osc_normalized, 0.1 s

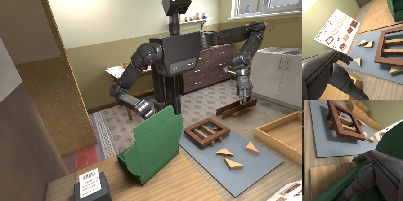R 294 -285 878, -4 -3 -100, 78 63 -5, 81, tips 13 -11 103, 20 89 104, 5 90 105, -9 33 56, -17 32 51. L 422 137 1025, 0 0 -100, -77 64 0, 81, tips 13 11 103, 20 -89 104, 5 -90 105, -8 -34 56, -18 -33 50. Base. Camera 909 -593 1442, -83 36 -43, 46 88 -13

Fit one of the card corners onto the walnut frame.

[0.021, 0.001, -0.004, 0.001, 0.000, -0.054, -1.00, 0.000, 0.000, 0.000, 0.000, 0.000, 0.000, 0.000, 0.000, 0.000, 0.000, 0.000, 0.000, 0.000, 0.000, 0.000, 0.000, 0.000, 0.000, 0.000, 0.000, 0.000, -1.00, 0.000, 0.000, 0.000, 0.000, 0.000, 0.000, 0.000, 0.000, 0.000, 0.000, 0.000, 0.000, 0.000, 0.000, 0.000, 0.000, 0.000, 0.000]
